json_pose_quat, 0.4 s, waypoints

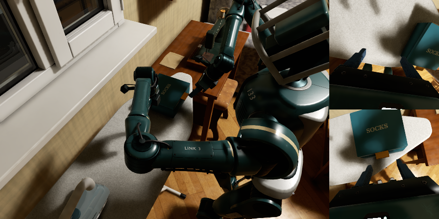R 359 -133 1010, 49 -1 -87, 0 -100 1, 68. L 465 93 1027, 1 -9 -100, 8 -99 9, 98. Base. Camera 117 649 1762, 30 -60 -74, -89 -45 0
{"right": {"position": [0.359, -0.133, 1.010], "rotation": [0.004, 0.967, -0.001, 0.256], "gripper": 0.068}, "left": {"position": [0.465, 0.093, 1.027], "rotation": [0.046, 0.998, 0.039, 0.003], "gripper": 0.098}, "base": [0.000, 0.000, 0.000]}

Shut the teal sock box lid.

{"right": {"position": [0.332, -0.138, 1.057], "rotation": [0.002, 0.991, -0.005, 0.134]}, "left": {"position": [0.465, 0.093, 1.028]}}
